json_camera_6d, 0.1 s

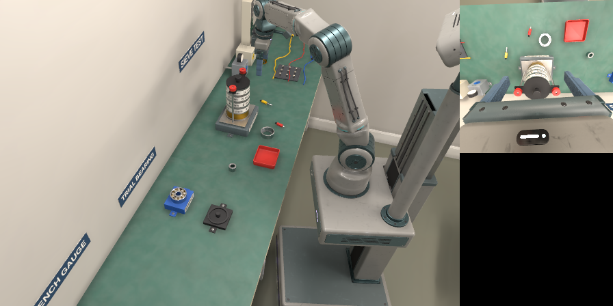R 127 -347 1462, 1 69 72, -27 69 -67, 110. Base. Camera 1927, -1 -70 -71
{"arm": {"position": [0.127, -0.347, 1.462], "rotation": [0.964, 0.188, -0.188, -0.266, 0.695, -0.668], "gripper": 0.110}, "base": [0.000, 0.000, 0.000]}

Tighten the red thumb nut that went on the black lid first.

{"done": true}
